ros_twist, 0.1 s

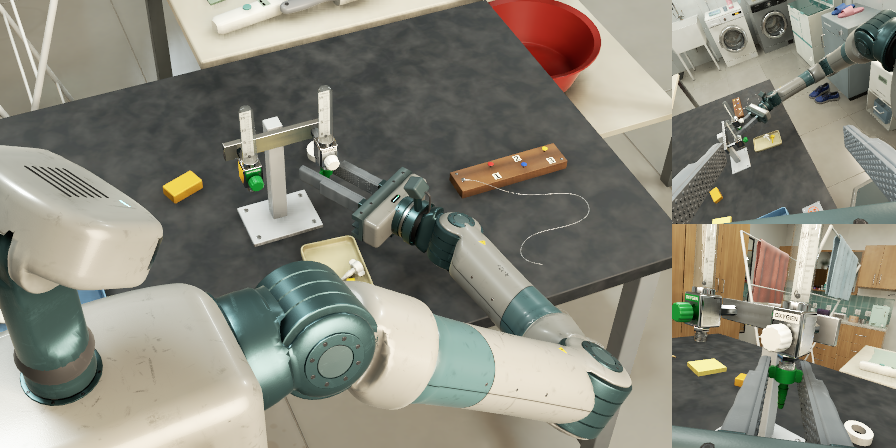R 600 -481 139, 89 46 1, 46 -89 0, 30. L 468 60 584, -21 -83 -52, -95 31 -11, 128. Camera -565 27 1329, 63 -29 -72, -43 -90 -1

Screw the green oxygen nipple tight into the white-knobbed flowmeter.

right_twist: {linear: {x: -0.022, y: 0.016, z: 0.006}, angular: {x: -0.02, y: -0.02, z: 1.13}}
right_gripper: {position: 0.000}
left_twist: {linear: {x: -0.001, y: -0.001, z: 0.000}, angular: {x: 0.00, y: 0.00, z: 0.00}}
left_gripper: {position: 0.128}
